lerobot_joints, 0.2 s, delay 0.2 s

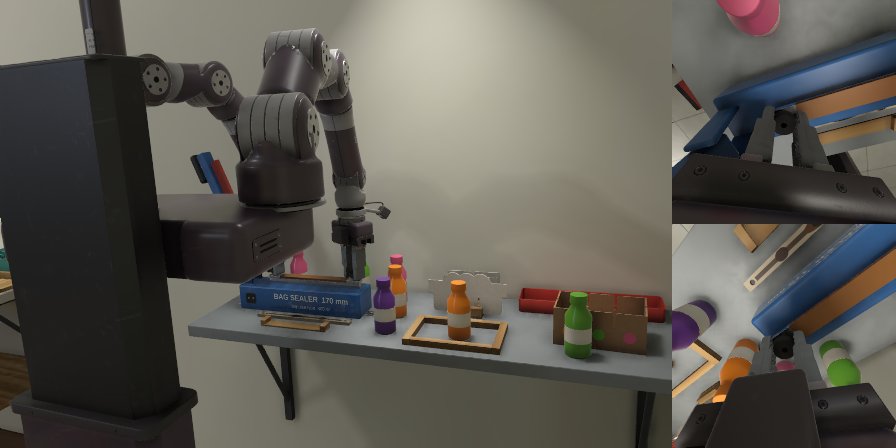R joints -9 48 35 66 0 31 -143, 503 -117 99, -1 0 -100, 47 88 0, 24. L joints -12 52 28 71 0 30 164, 503 92 99, -1 0 -100, -48 -88 0, 24. Torso joints 824. Base. Camera -678 -599 472, 90 40 -20, 39 -92 -6
{"right_j1.pos": -9.2, "right_j2.pos": 47.7, "right_j3.pos": 35.4, "right_j4.pos": 66.2, "right_j5.pos": 0.2, "right_j6.pos": 30.9, "right_j7.pos": -142.6, "right_grip.pos": 26, "left_j1.pos": -12.4, "left_j2.pos": 51.5, "left_j3.pos": 27.9, "left_j4.pos": 70.6, "left_j5.pos": 0.0, "left_j6.pos": 30.2, "left_j7.pos": 163.7, "left_grip.pos": 25, "t1.pos": 823.8, "forward.pos": 0.0, "left.pos": 0.0, "turn_left.pos": 0.0}

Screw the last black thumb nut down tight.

{"right_j1.pos": -9.2, "right_j2.pos": 47.4, "right_j3.pos": 35.6, "right_j4.pos": 66.6, "right_j5.pos": -0.4, "right_j6.pos": 30.2, "right_j7.pos": -105.4, "right_grip.pos": 17, "left_j1.pos": -12.6, "left_j2.pos": 51.5, "left_j3.pos": 28.0, "left_j4.pos": 70.6, "left_j5.pos": -0.5, "left_j6.pos": 30.1, "left_j7.pos": 127.8, "left_grip.pos": 19, "t1.pos": 823.8, "forward.pos": 0.0, "left.pos": 0.0, "turn_left.pos": 0.0}
